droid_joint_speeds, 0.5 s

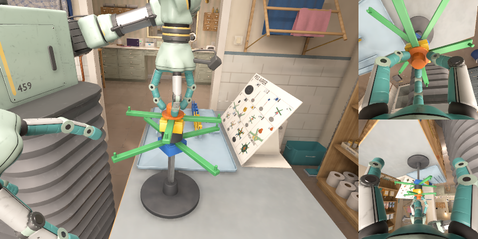R joints 78 80 -64 136 -94 79 80, 350 -233 268, 18 55 -81, -70 65 29, 142, tips 0 -82 147, 71 41 146, -71 41 146. L joints 110 21 -94 105 -106 107 -19, 437 46 288, -1 1 -100, 37 -93 -1, 40, tips 0 28 146, 24 -14 147, -24 -14 147. Torso joints 426. Base. Camera 552 -399 471, -19 88 -43, 97 24 5

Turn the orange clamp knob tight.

[0.00, 0.00, 0.00, 0.00, 0.00, 0.00, 0.00, 0.00, 0.000, 0.000, 0.000, 0.000, 0.000, 0.000, 0.000, 0.000, 0.000, -0.14, 0.00, 0.19, 0.01, -0.21, 0.23, 1.99, 0.72, 0.000, 0.000, 0.000, 0.000, 0.000, 0.000, 0.000, 0.000, 0.000, 0.001, 0.000, 0.000, 0.000]
